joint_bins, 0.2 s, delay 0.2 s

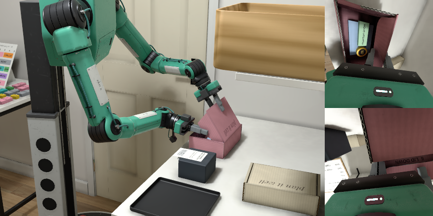R joints 17 4 -68 78 -67 -82 96, 550 2 104, 94 -32 -13, 32 95 -3, 2. L joints 30 31 -52 105 23 -69 -57, 603 115 161, 54 -21 -82, 76 -30 58, 25. Torso joints 830. Base. Camera 546 -1505 749, -11 93 -34, 99 12 1

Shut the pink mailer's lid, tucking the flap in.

129 128 124 130 129 124 127 61 128 128 128 129 128 128 128 55 127 128 128 128
